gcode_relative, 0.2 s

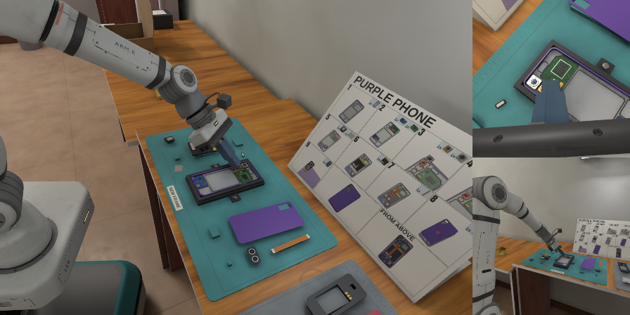R 591 86 37, 58 -30 -75, -46 -89 0, 0. Base. Camera 529 -441 513, 9 75 -66, 100 -7 6

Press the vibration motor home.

G91 G1 X0.1 Y0.1 Z-2.2 A0.0 B0.0 C0.0 S3.6
